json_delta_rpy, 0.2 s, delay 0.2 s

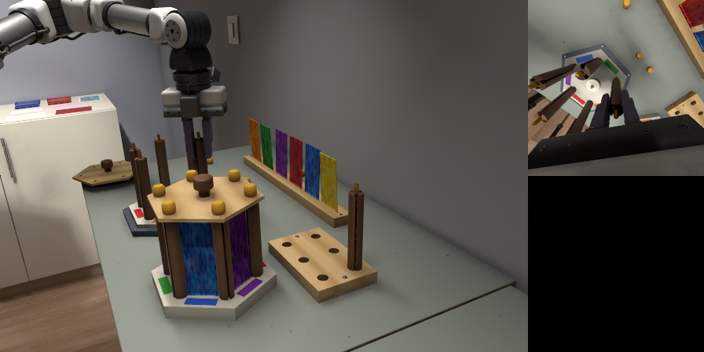R 659 29 133, 0 0 -100, 93 -38 0, 20. Base. Camera 551 -798 388, 25 90 -35, 96 -29 -5

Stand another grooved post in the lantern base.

{"arm": {"position": {"x": 0.2, "y": 0.0, "z": -4.6}, "grip": 0.09}}
